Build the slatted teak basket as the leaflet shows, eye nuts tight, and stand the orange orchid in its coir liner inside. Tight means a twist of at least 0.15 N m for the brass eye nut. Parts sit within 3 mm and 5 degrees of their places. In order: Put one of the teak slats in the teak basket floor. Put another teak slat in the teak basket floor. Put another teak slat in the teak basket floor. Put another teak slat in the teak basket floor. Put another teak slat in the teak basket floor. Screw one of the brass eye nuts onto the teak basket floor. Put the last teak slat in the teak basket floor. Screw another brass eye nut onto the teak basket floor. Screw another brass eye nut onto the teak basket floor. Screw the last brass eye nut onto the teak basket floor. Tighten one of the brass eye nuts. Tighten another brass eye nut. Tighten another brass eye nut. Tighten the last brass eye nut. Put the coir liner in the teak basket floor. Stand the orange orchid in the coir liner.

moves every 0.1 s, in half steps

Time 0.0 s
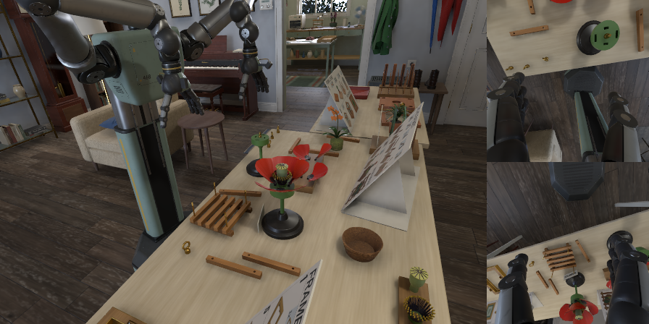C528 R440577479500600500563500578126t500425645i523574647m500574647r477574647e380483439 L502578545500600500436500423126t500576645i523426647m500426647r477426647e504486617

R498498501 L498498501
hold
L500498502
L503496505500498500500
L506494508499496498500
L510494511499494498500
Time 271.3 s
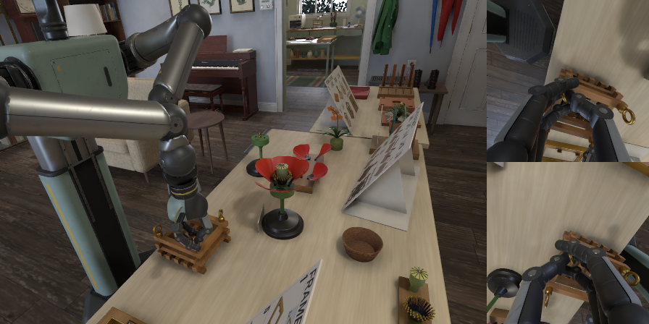C528 R459626381500600499400500500000t500497643i523491641m500511648r477493641e396526351 L447624423499600500598501479000t500502643i523507641m500489648r477505641e460506481

R498498501500602498500 L495498497500602500500
R498498501500602498500e500502500 L494500499498604500500e490494489
R498500501502604499500e500496500 L493500496498604500500t500481488i500501500e501508496
R499500504502596499500t500519488i500499500m500479491 L492498498498594500500e497506493
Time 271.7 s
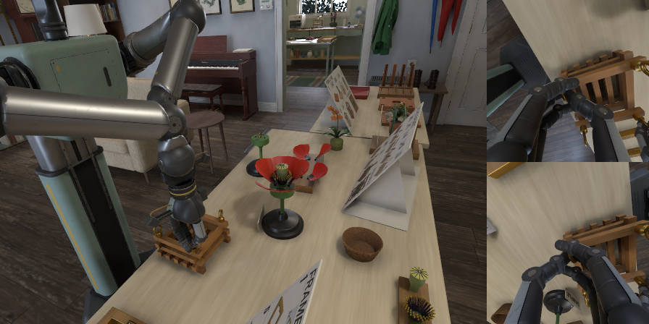C528 R458626380500600499434501575000t500497643i523491641m500511648r477493641e396525351 L446624422499600500550501413000t500503643i523507641m500489648r477505641e457503479

R499500504500580498500 L490498498498580500500e494498492
R499500504499554498500e500502500 L490498498499556498500e497500495
R499500504499526496500 L492496498499526498500
R501500504
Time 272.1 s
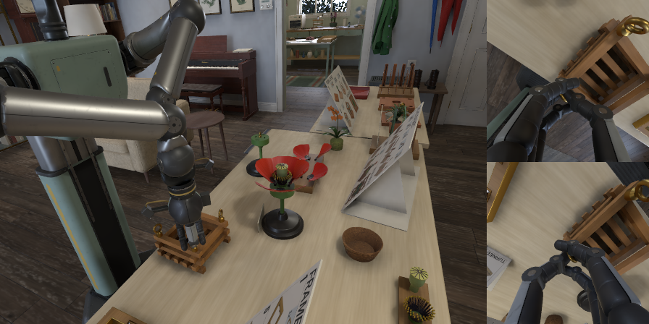C528 R458626380499600499468501595000t500497643i523490641m500512649r477493641e396525351 L446624422500600501512501401000t500502643i523508641m500488648r477505641e457503478

hold
hold
R503504505499464498500 L494500501498478500500
R504506507499426498500t500515491m500483494 L494502501498452500500t500486492m500516494r500501500
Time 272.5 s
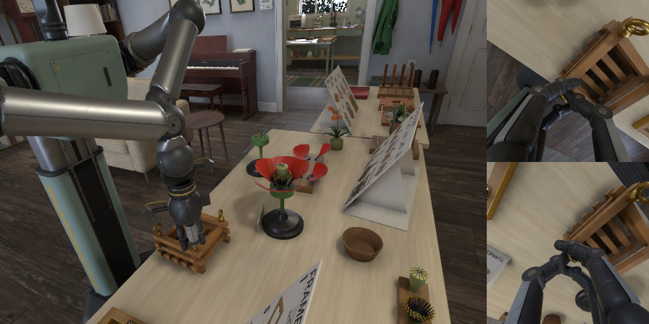C528 R458626380499600499458500591000t500497643i523490641m500512649r477493641e396525351 L446625422499600501519501402000t500502643i523508641m500489648r477505641e457504478

R504504507499422496500t500505498m500495499 L496502501498448500500t500495498m500505499
R503502505499434496500t500499500m500502500e506486508 L498502501498456500500t500501500m500499500r500499500
R501502504499460498500t500498500i500501500r500501500 L498500501499474498500i500499500
R499502504t500498500i500502500m500503500r500502500 Lt500502499i500498500m500498500r500498500
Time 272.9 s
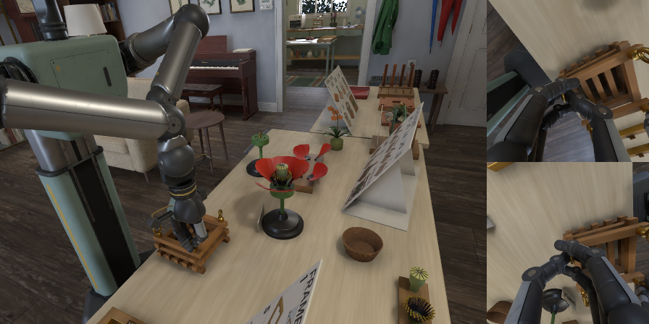C528 R458627380501600499423501563000t500497643i523490641m500512648r477493641e397522352 L446625422500600501547501412000t500503643i523508641m500488648r477505641e459507480

R497500503t500498500m500503501 L497502505498498500500m500498500r500498500
R495500505t500496501i500504501m500505501r500504501 Lt500503500i500496501m500496501r500496501
Rt500492501i500512503m500507500r500511503 L497500505t500509501i500488503m500493500r500490503
Rt500488501i500516503m500507498r500517504 Lt500515501i500484503m500490499r500484504
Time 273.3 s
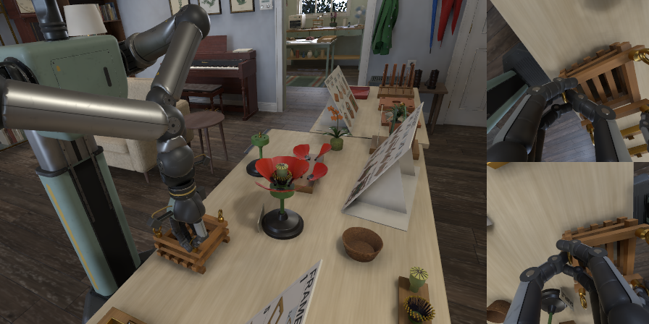C528 R458627381501600499422501562006t500493644i523494641m500516649r477497642e397522352 L445625423500600500548500412004t500506643i523504642m500484648r477501642e460507480

Rt500487501i500521504r500518504 Lt500518501i500480504m500493498r500483504
Rt500491501i500517504m500501499r500515503 Lt500511501i500485503m500498499r500487503
Ri500512503m500499500 Lt500505501i500490502m500502500r500492502
Rt500497500i500507502m500498500r500505501 Li500495501m500503500r500495501
